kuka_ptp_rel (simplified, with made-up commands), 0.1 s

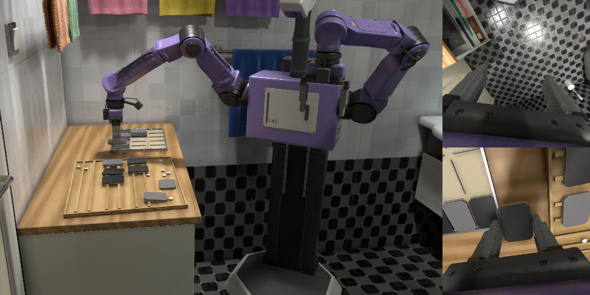R joints 139 12 -61 98 56 -66 -8, 333 -617 72, 1 0 -100, 82 58 1, 52. L joints 152 28 49 84 0 -117 77, 485 172 317, 0 0 -100, 0 100 0, 94. Torso joints 652. Base. Camera 1651 367 597, -87 -36 -33, -39 92 3

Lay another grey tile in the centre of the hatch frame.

R: PTP_REL {A1 1.71, A2 0.92, A3 -2.28, A4 1.99, A5 -0.87, A6 1.13, A7 -3.03}
R: GRIP(44.3)
L: PTP_REL {A1 0.03, A2 0.04, A3 0.00, A4 0.05, A5 -0.01, A6 0.01, A7 0.00}
